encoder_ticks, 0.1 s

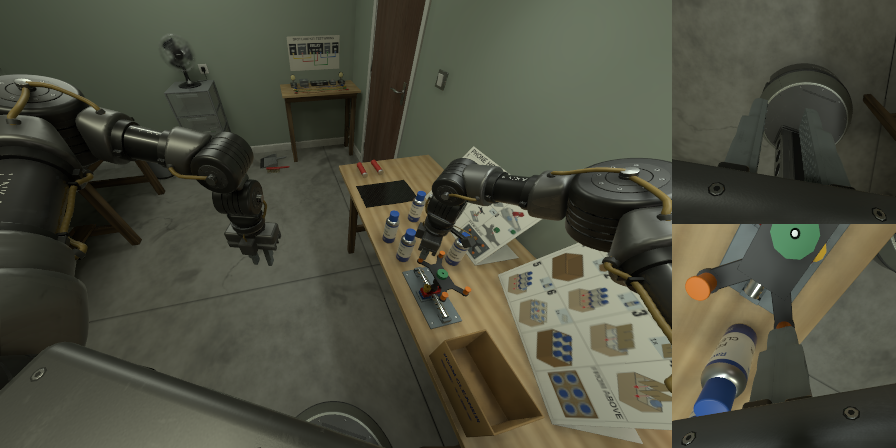R joints 94 10 -118 69 -65 13 77, 610 -142 159, 1 0 -100, -97 26 -1, 0. L joints 108 44 -116 128 -72 3 0, 420 290 244, -1 0 -100, 15 -99 0, 27. Torso joints 835. Base. Camera 128 20 733, 68 17 -71, 24 -97 0
3115,2158,704,2838,1311,2190,2923,0,3282,2546,731,3503,1230,2084,2051,27,835,0,0,2048

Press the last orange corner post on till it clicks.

3120,2154,705,2833,1303,2199,2922,0,3283,2547,731,3504,1229,2084,2051,27,835,0,0,2048
